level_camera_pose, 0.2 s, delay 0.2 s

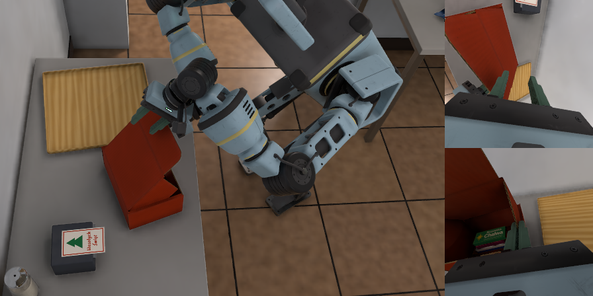R -90 1104 806, -86 33 -38, -40 3 92, 3. L -82 950 717, -55 83 0, -83 -55 8, 42. Base. Camera 1221, 9 82 57, 99 -11 0
R477776451414533462460503592003 L480738429445583500417445508042 B500500500

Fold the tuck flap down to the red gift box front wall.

R477776452414534462461503592005 L483745429448585507415449488042
